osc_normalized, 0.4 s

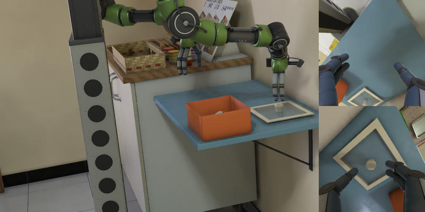R 548 -98 79, 0 0 -100, -43 -90 0, 62, tips 0 -40 145, 12 39 146, -12 39 146. L 274 179 152, 0 0 -100, 69 72 0, 104, tips 0 61 145, 12 -60 147, -12 -60 147. Base. Camera -41 -1773 611, 8 95 -30, 99 -12 -10

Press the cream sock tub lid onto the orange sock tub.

[-0.010, 0.017, -0.206, 0.000, 0.000, 0.000, 0.24, 0.000, 0.052, 0.000, 0.000, -0.047, 0.001, 0.000, -0.051, 0.000, 0.000, 0.000, 0.000, 0.000, 0.000, 0.000, -0.64, 0.000, 0.000, 0.000, 0.000, 0.000, 0.000, 0.000, 0.000, 0.000, 0.000, 0.000, 0.000]
